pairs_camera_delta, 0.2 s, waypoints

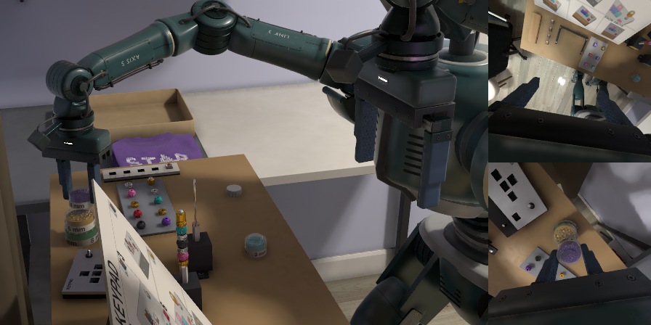R -289 55 1260, 0 91 41, -96 -12 26, 42. L 161 10 758, 0 91 42, -39 -38 84, 110. Base. Camera 654, 0 -91 -42

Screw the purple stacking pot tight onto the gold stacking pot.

R: position x=+0 y=-7 z=-4 rotation rx=+0.0 ry=-12.0 rz=-5.2 grip=-9 | L: position x=+0 y=+0 z=+0 | base forward=+0 left=+0 turn_left=+0.0
